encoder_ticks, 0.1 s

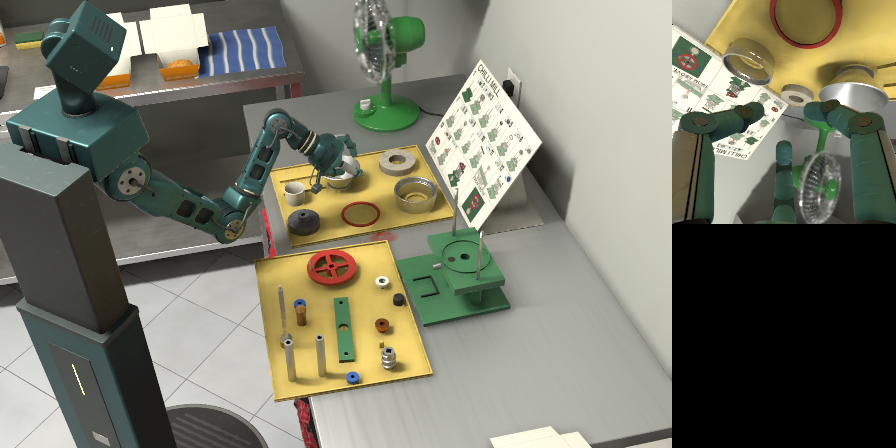R joints 20 34 109 -40 -99 -90, 589 -260 169, 68 -24 -70, 41 91 8, 46, tips 0 -31 153, 27 16 153, -27 15 152. Torso joints 629. Base. Camera -854 -1043 1356, 66 38 -64, 47 -88 -4
2277,2432,3285,1594,921,1029,46,0,-31,153,27,16,153,-27,15,152,629,0,0,2048

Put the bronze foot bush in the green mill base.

2354,2456,3255,1621,881,975,46,0,-31,153,27,16,152,-27,15,152,629,0,0,2048
